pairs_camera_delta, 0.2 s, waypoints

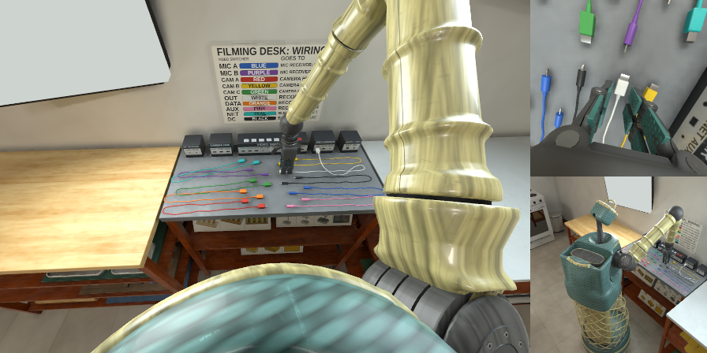R 95 -39 922, 0 66 75, -5 -75 66, 28. Base. Head -24 49. Camera 703, 0 -66 -75

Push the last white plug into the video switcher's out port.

position x=+0 y=+8 z=+9 rotation rx=+0.2 ry=+0.0 rz=+0.1 | base forward=+0 left=+0 turn_left=+0.0
